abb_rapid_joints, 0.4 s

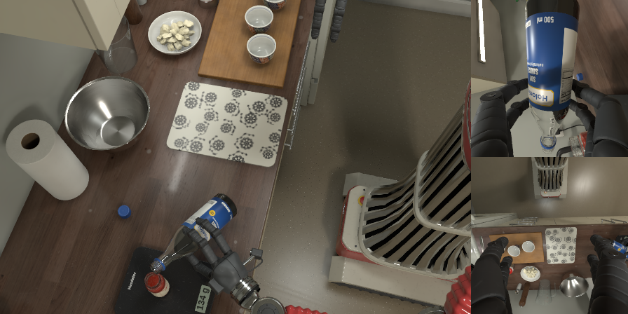R joints 140 11 -115 77 -41 91 146, 472 -22 420, 0 0 -100, 0 100 0, 126, tips 18 -74 147, 18 74 147, -18 74 147, -18 -74 147. L joints 24 52 -21 73 -32 33 69, 666 419 130, 84 -54 -3, 13 25 -96, 56, tips 19 37 146, 18 -36 146, -18 -36 146, -18 36 146. Torso joints 517. Camera 455 667 1152, 15 -40 -90, -97 -24 -5
T_ROB_R: MoveAbsJ [140.0,10.7,-115.2,77.2,-41.1,90.7,145.7], vmax, fine, tool0;
T_ROB_R: g_MoveTo 126.1;
T_ROB_R: Set_thumb [18.4,-73.8,146.7];
T_ROB_R: Set_index [18.4,73.6,146.7];
T_ROB_R: Set_middle [-18.4,73.6,146.7];
T_ROB_R: Set_ring [-18.4,-73.6,146.7];
T_ROB_L: MoveAbsJ [24.4,52.1,-21.2,73.1,-31.9,33.4,68.8], vmax, fine, tool0;
T_ROB_L: g_MoveTo 56.3;
T_ROB_L: Set_thumb [18.7,36.5,146.0];
T_ROB_L: Set_index [18.4,-35.8,146.2];
T_ROB_L: Set_middle [-18.4,-35.7,146.2];
T_ROB_L: Set_ring [-18.4,36.1,146.0];
Set_torso [516.5];

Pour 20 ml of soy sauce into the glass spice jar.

T_ROB_R: MoveAbsJ [140.1,10.8,-115.2,77.4,-41.1,90.6,145.8], vmax, fine, tool0;
T_ROB_L: MoveAbsJ [24.4,52.2,-21.4,73.3,-31.6,33.2,69.5], vmax, fine, tool0;
T_ROB_L: g_MoveTo 41.7;
T_ROB_L: Set_thumb [18.4,-0.5,132.5];
T_ROB_L: Set_index [18.4,16.6,121.6];
T_ROB_L: Set_middle [-18.4,16.5,121.6];
T_ROB_L: Set_ring [-18.4,-15.8,121.5];
